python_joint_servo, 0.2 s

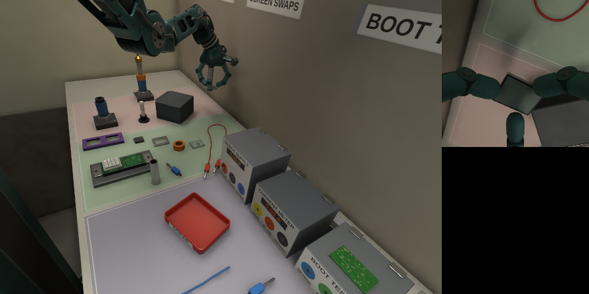R joints -40 39 58 -30 -70 -130, 536 321 122, 0 0 -100, -99 11 0, 37, tips 0 -25 135, 23 14 136, -25 14 137. Torso joints 814. Base. Camera 143 -403 468, 43 67 -61, 87 -49 7
arm.servo_j([-0.707, 0.679, 1.018, -0.522, -1.220, -2.266])
arm.gripper.move(0.037)
arm.move_thumb(0.000, -0.025, 0.135)
arm.move_index(0.023, 0.014, 0.136)
arm.move_middle(-0.025, 0.014, 0.137)
torso.move(0.814)
base.move(0.000, 0.000, 0.000)

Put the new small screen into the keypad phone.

arm.servo_j([-0.709, 0.661, 1.057, -0.519, -1.238, -2.275])
arm.gripper.move(0.023)
arm.move_index(0.019, 0.011, 0.134)
arm.move_middle(-0.021, 0.012, 0.134)
